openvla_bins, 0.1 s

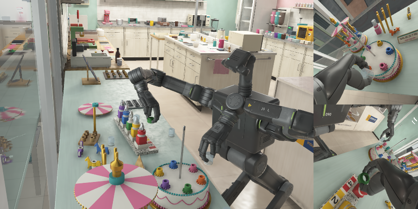R -26 69 1439, -4 94 33, 64 28 -72, 32, tips 15 23 124, 24 70 125, 6 70 125, -10 41 58, -21 40 53. L 197 196 1116, -4 94 34, 78 -18 60, 26, tips 15 -27 124, 24 -67 125, 6 -68 125, -10 -43 56, -22 -41 51. Base. Camera 724, 5 -94 -35

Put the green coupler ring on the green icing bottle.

114 118 142 129 106 119 46 128 128 128 128 128 128 128 128 128 128 129 127 128 128 128 128 128 128 128 128 128 29 128 128 128 128 128 128 128 128 128 128 128 128 128 128 128 128 128 128
